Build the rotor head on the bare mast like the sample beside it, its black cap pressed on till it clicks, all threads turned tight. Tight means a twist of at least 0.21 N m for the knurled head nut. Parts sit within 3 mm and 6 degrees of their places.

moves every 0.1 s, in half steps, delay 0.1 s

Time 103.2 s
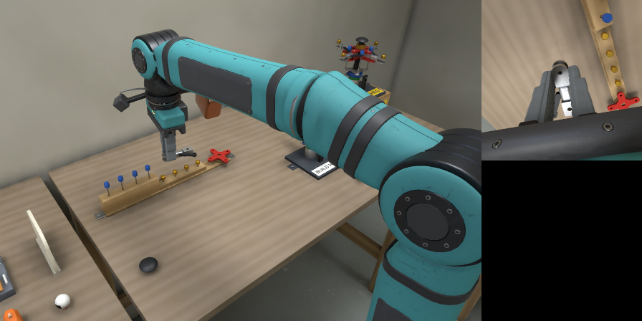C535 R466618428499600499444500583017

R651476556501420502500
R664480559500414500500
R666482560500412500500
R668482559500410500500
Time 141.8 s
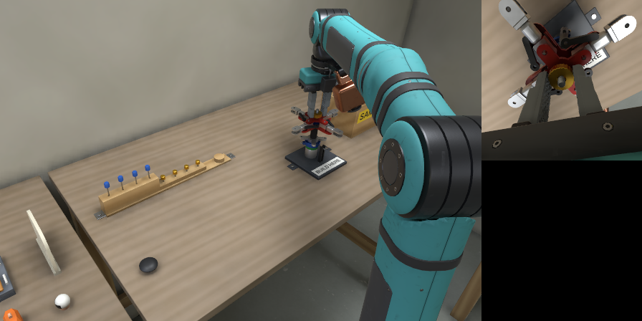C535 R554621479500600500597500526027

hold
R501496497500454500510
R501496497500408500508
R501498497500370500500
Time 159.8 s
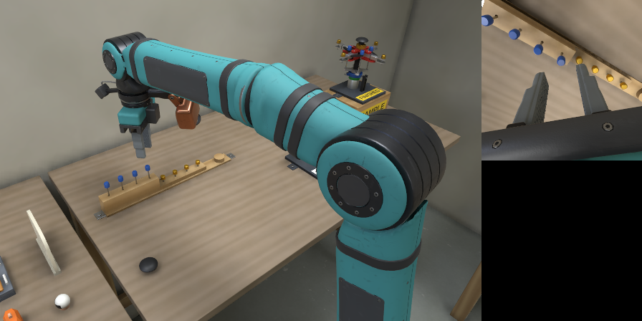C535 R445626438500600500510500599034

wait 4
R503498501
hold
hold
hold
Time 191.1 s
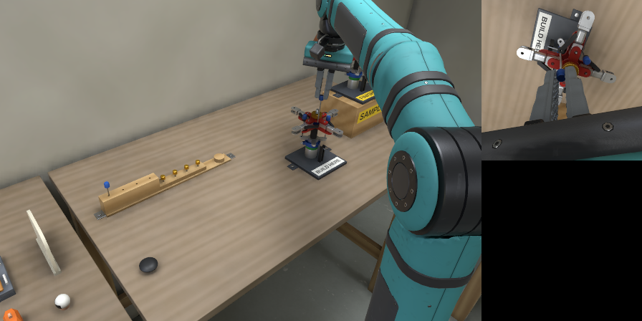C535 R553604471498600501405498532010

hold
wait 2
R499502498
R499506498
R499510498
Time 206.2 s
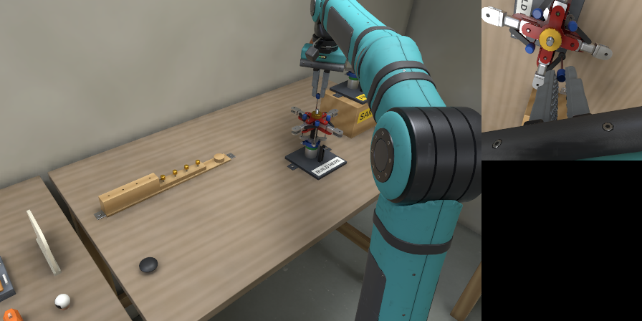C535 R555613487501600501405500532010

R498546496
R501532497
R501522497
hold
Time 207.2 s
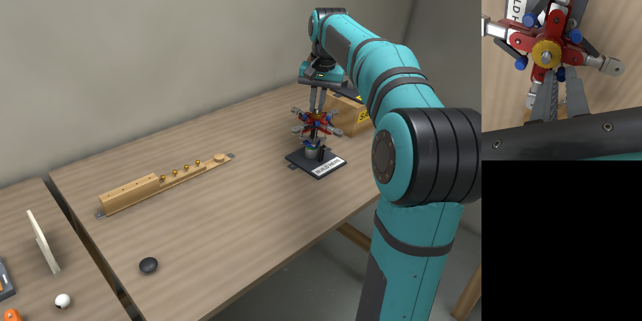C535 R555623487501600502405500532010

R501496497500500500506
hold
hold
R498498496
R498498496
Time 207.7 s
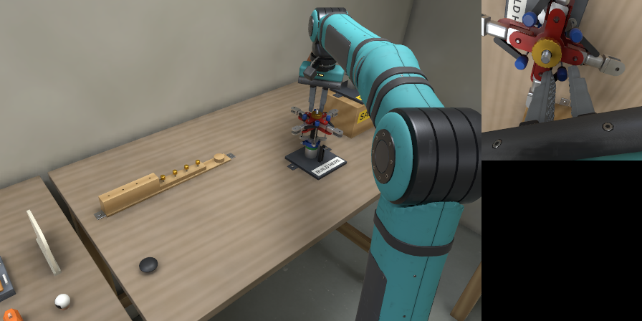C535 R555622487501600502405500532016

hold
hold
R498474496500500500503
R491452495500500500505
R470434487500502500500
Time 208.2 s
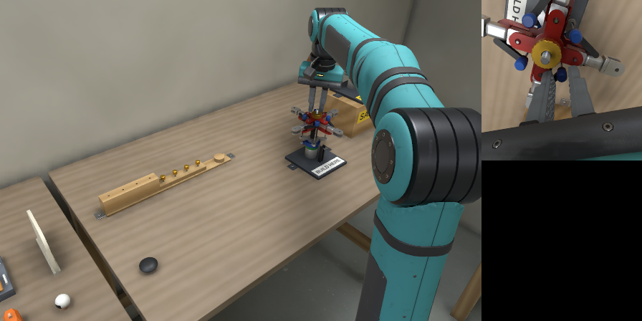C535 R554621487501600502405500532022

R444434477500504500505
R407452465500506500500
R378472455500510500505
R355494448500514500500
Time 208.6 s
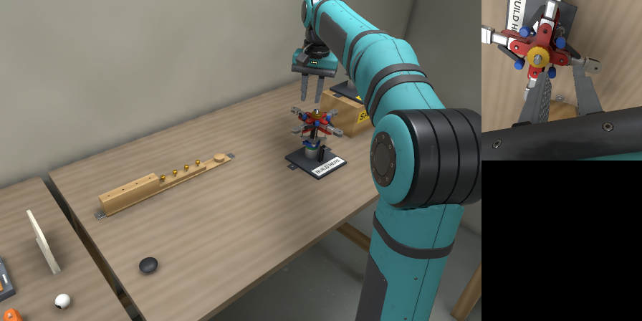C535 R545612484501600502406500534032

R344506444498516501500
R339514442498518501500
R337518442499518503500
R336520441499518503500
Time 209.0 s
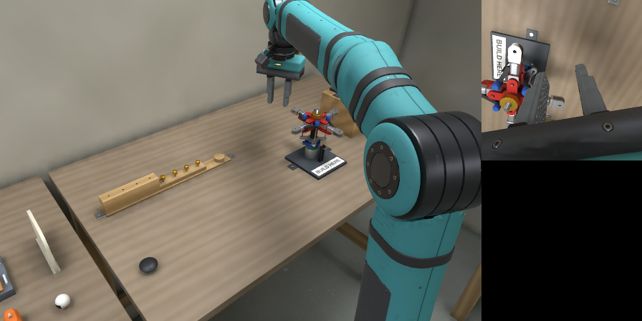C535 R520613475501600501409501542031

R336520441499518503503
R343524444499518503500
R351530447499518503500
R371544453499516503500
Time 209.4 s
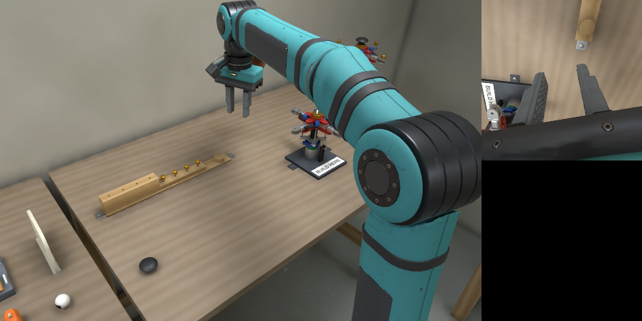C535 R494617467501600501414500551034

R389558460498514501500
R415578468498510501500
R436590476
R462590484499504503500
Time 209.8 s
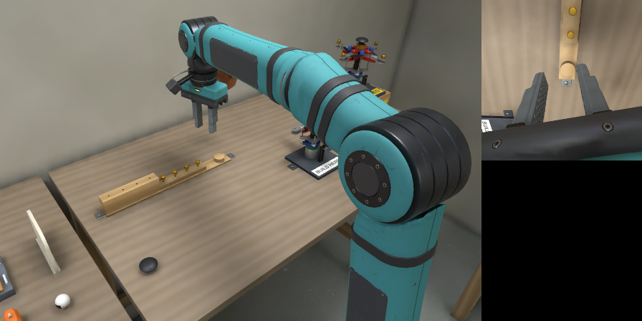C535 R477627461501600500418501558034

R480578489
R493550494501502502500
hold
hold
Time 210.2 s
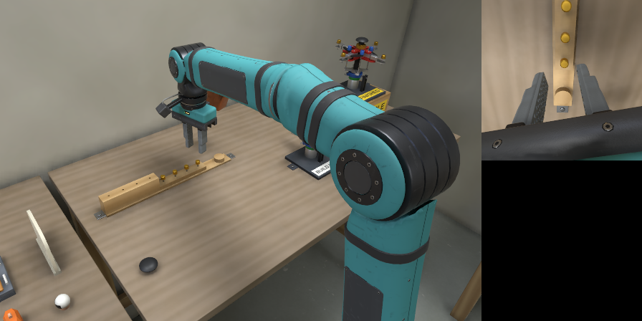C535 R473639459500600500419500559034

hold
R500498500
hold
R501498502
hold
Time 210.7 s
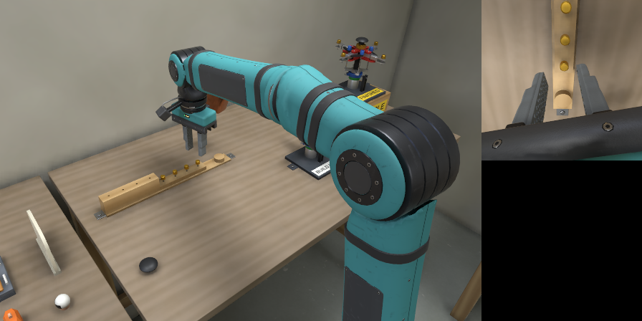C535 R473639459500600500419500559034

R503498501
hold
hold
hold
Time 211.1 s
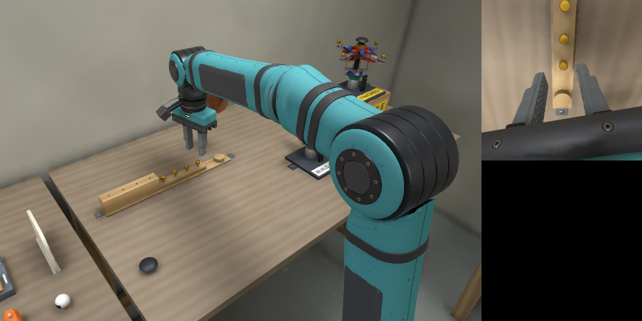C535 R473640460500600500419500559034

R502520504
R503542507
R503554507
R502550504
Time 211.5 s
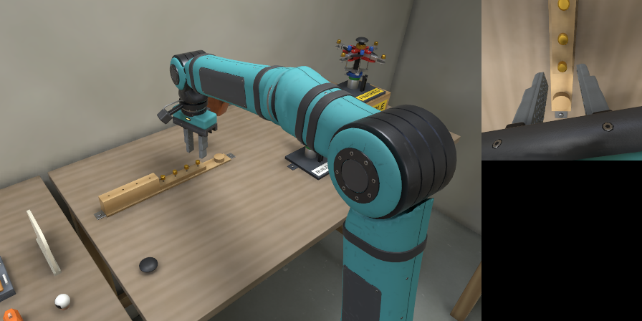C535 R473645461500600500419500559034

R501534502
R502522499
R502512499
hold
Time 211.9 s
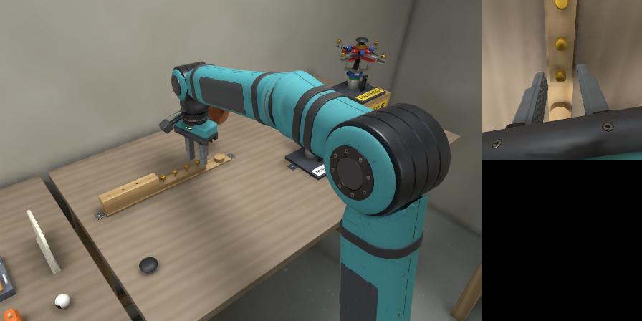C535 R473650461500600500419500559034

hold
R499498498500500500465
hold
hold
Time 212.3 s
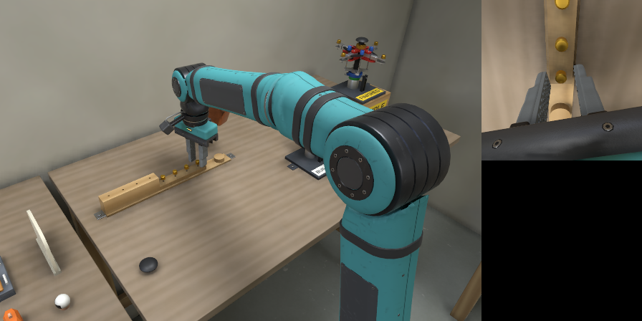C535 R473650461500600500419500559012

hold
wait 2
R501478497
R502456499
R504422498
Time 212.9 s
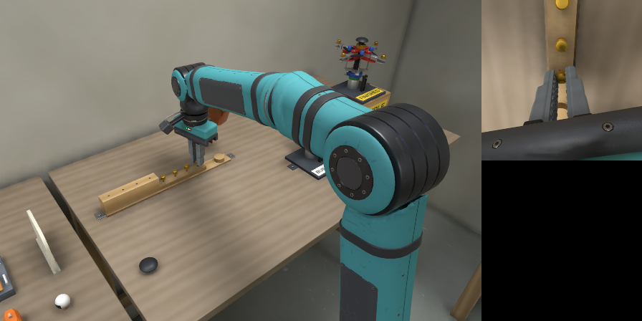C535 R473648461500600500419500559011

R506400499
R517388499500502500500
R533390500500506500500
R556400503500508500500
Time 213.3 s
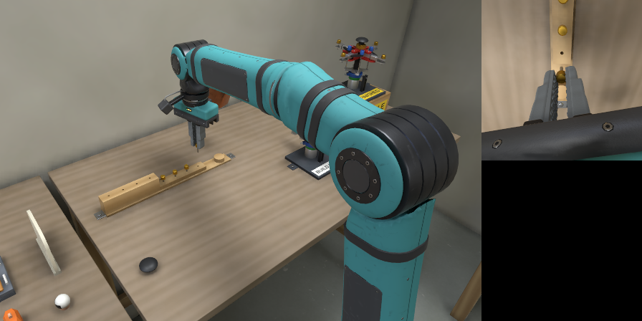C535 R475632461500600500420500560011

R577412504500510500500
R599426505500512500500
R618440508500514500500
R638454507499516498500
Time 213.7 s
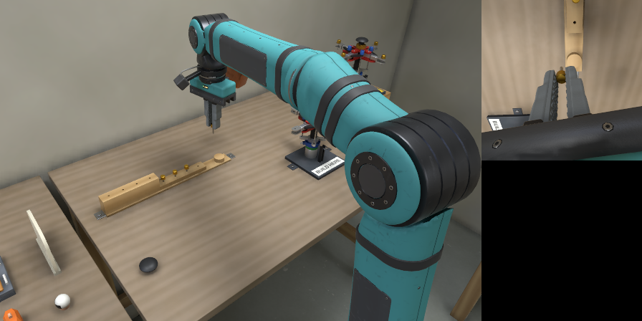C535 R490619462499600500424499565011

R652466510499516498500
R663476509499516498500
R665484510501516497500
R661490510501514497500
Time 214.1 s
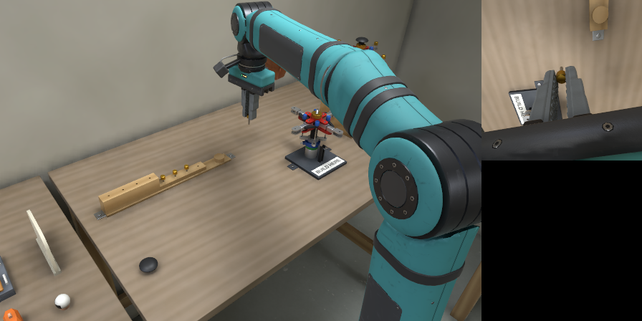C535 R514615464499600500430500571011

R649496509501512497500
R620506507
R586516505
R549514502
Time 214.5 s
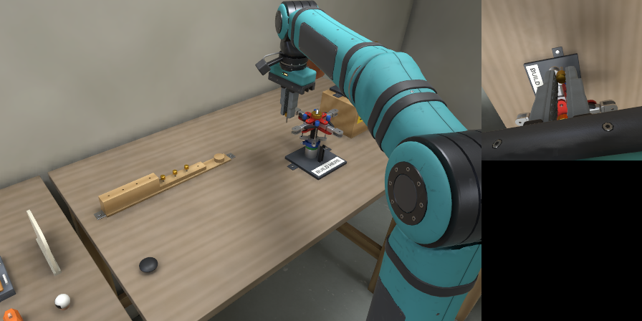C535 R535615466500600500434500575011

hold
hold
hold
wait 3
R499498494
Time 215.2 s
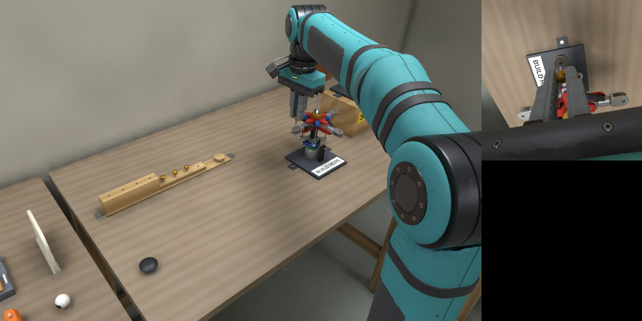C535 R538616466500600500434500575011

hold
hold
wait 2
R499510498
R499520498503500501500
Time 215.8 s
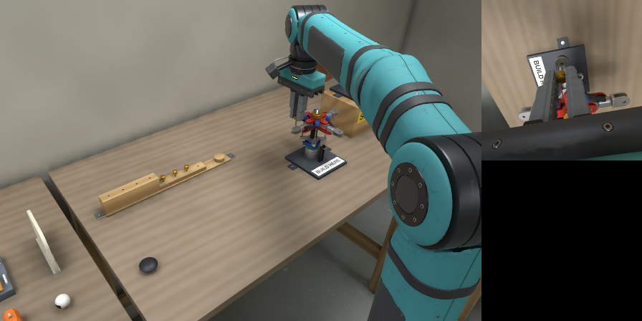C535 R538617466500600500434500575011

R499530498
R501530497
R501526497
R501522497
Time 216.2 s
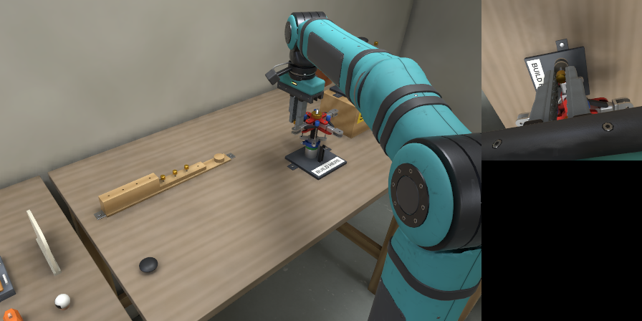C535 R538621466500600501434499575011

hold
hold
hold
hold
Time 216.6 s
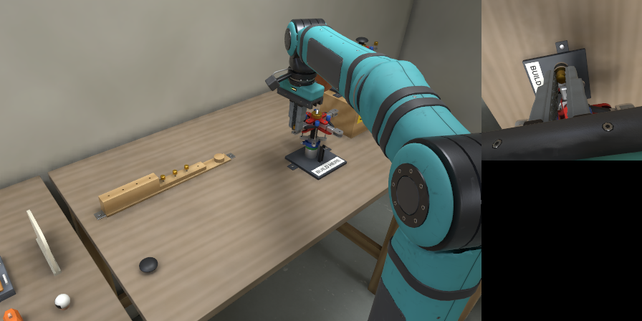C535 R538624466500600501434499575011

R498498496500500500510
R498498496500500500509
hold
hold
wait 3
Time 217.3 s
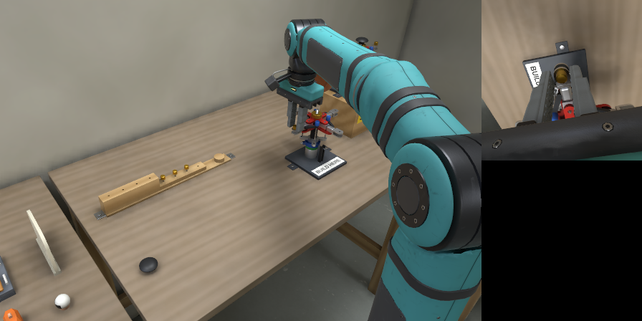C535 R538624466500600501434499575020

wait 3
R497480497
R489464494500500500505
R456462491
R420472484500500500505
R382496477500502500500
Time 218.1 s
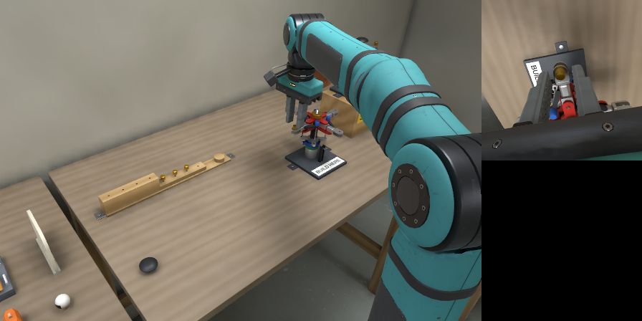C535 R535619465500600501434499575030

R359512475500502500504
R349524472
R344530472500504500500
R344532470
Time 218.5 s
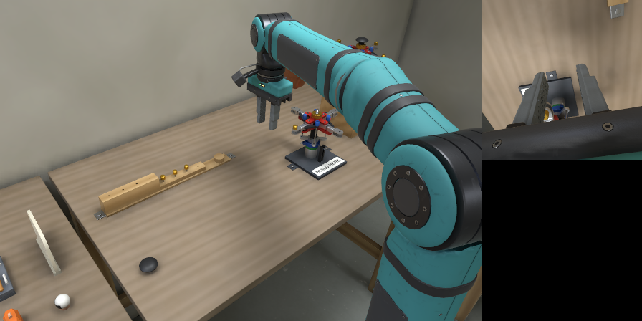C535 R513622462501600501434500575034

R344532470499504503500
R344534470499504503500
R346538471
R355546472
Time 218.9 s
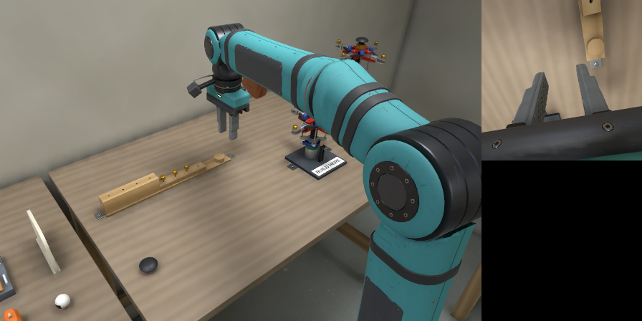C535 R488627458500600500436500577034

R370554476498502501500
R406556482
R440554488
R473536493
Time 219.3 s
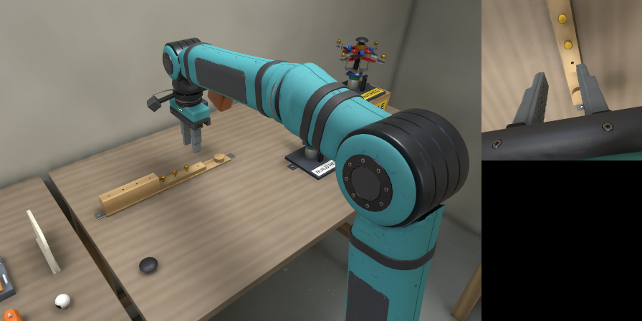C535 R468636454501600500437501578034

R489520496501500502500
hold
hold
hold
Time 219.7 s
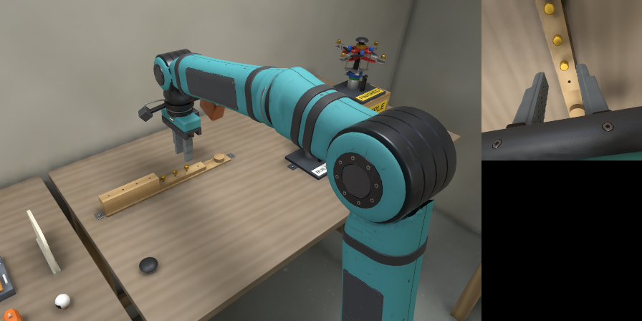C535 R466640454500600500437500577034

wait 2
R502496499
R503496501
hold
R502498499
hold
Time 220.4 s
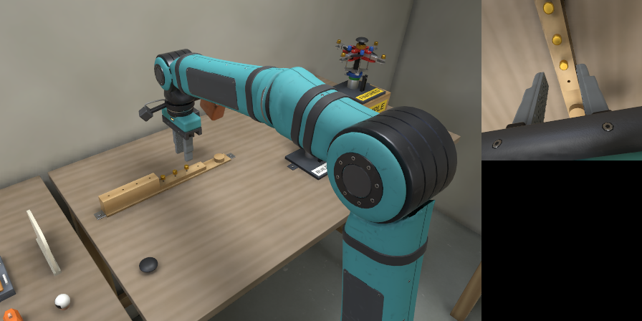C535 R466639454500600500437500577034

hold
R503520503
R505542506
R505556506
R503550503
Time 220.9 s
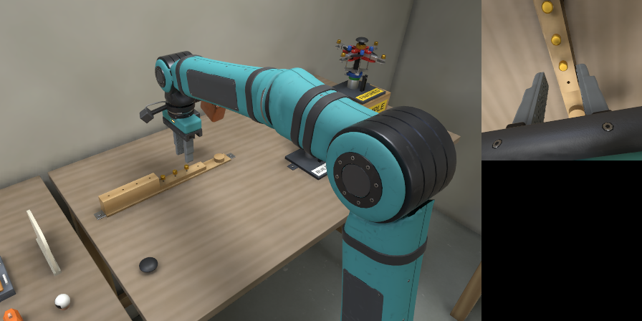C535 R466643455500600500437500578034

R502534499
R504522498
hold
R502504499
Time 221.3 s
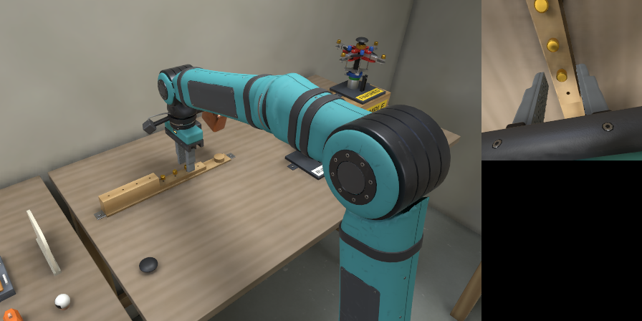C535 R467650455500600500437500578034

hold
R499498498500500500466
hold
hold
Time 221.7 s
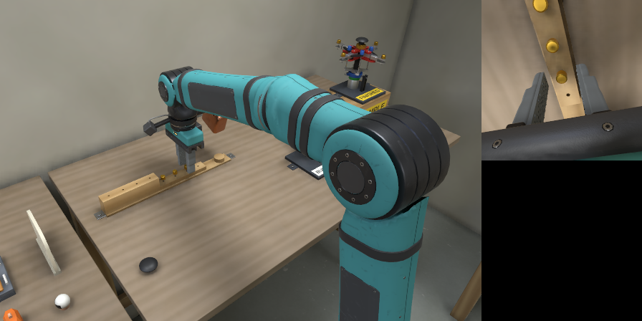C535 R467650455500600500437500578019

hold
hold
hold
R501476497
R502452499
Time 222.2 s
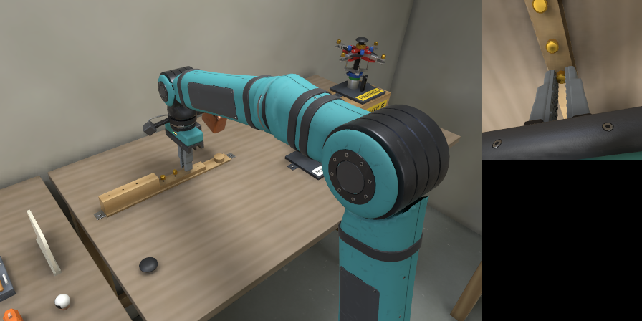C535 R467650455500600500437500578010

R504420498
R508398503
R521390508
R536392516
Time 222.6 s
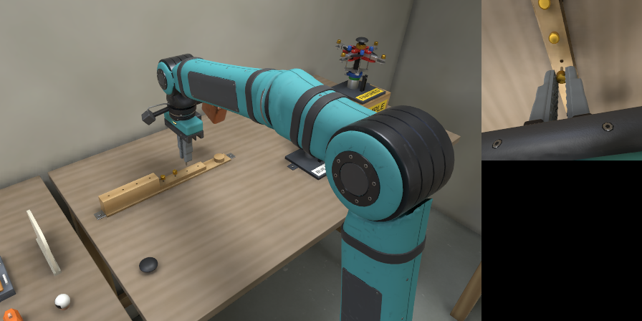C535 R467638455500600500437500578010

R556404527
R575416538500498500500
R595432549
R613444558
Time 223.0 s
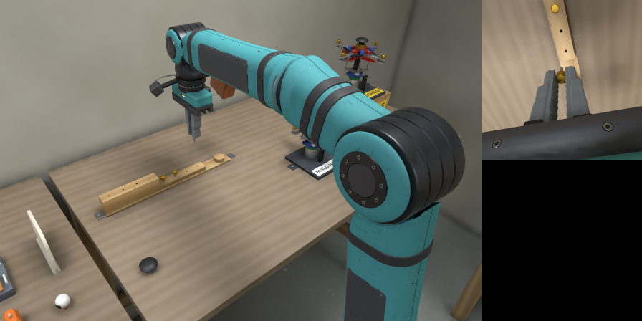C535 R476623460500600500436500577010

R630456568500498500500
R644466575
R652476578
R656484581501498497500
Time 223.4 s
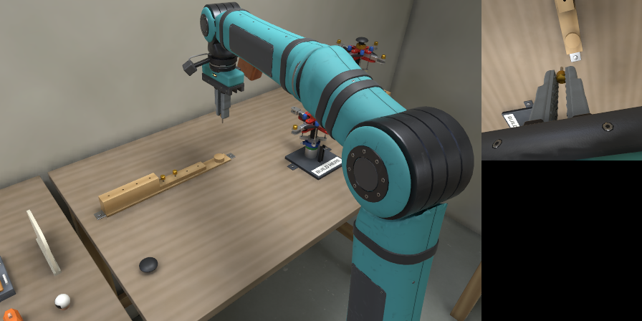C535 R497616471499600499436500577010

R656488581501496497500
R656490581
R649494577
R641498572502498499500
